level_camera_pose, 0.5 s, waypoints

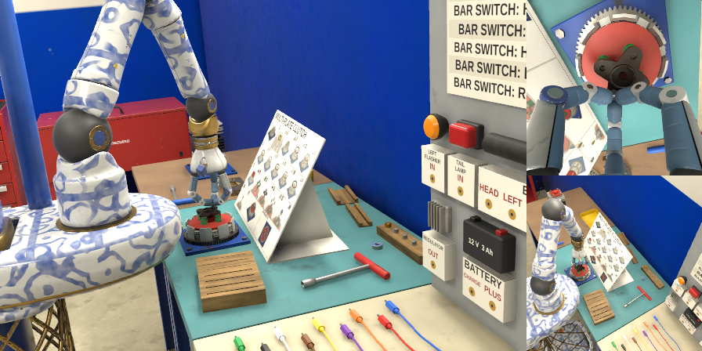R -167 474 1402, 1 100 0, -82 1 57, 5, tips 0 -11 132, 9 5 132, -9 6 132. Base. Camera 1355, -2 28 96, 100 9 0
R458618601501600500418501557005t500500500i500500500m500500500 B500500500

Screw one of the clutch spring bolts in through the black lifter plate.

R458619600501600499511501599000t500504498i496498497m504497497
